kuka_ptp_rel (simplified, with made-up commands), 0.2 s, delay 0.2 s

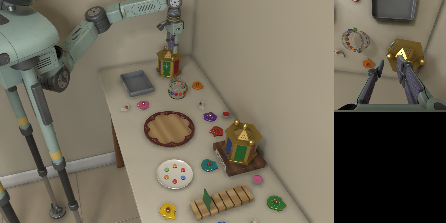R joints -26 104 81 69 80 103 153, 824 -100 956, 0 0 -100, 32 95 0, 33. Torso joints 605. Base. Camera -213 -1068 1775, 54 52 -66, 70 -71 2

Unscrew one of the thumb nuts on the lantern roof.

PTP_REL {A1 -0.55, A2 -1.47, A3 0.77, A4 1.58, A5 0.87, A6 -1.43, A7 0.16}
